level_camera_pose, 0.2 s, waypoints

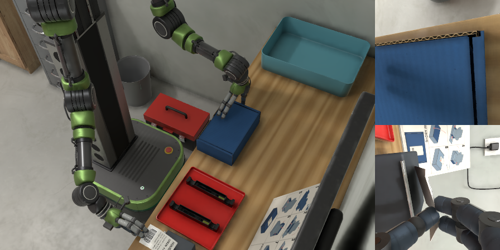R -223 1409 594, 87 0 -50, 0 -100 0, 0, tips 0 -7 145, 12 5 146, -12 7 146. L 114 1442 1145, -24 94 -24, 66 34 67, 126, tips 0 75 146, 12 -75 147, -12 -74 147. Base. Camera 1522, -4 80 59, 100 5 0
R444852398587500450500400500000t500500500i500500500m500500500 L528861536476594476566534567126t500500500i500500500m500500500 B500500500

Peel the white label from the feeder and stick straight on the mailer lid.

R450850405587500450500400500000t500507497i500493497m500494497 L536860534469593480575536555126m500501500
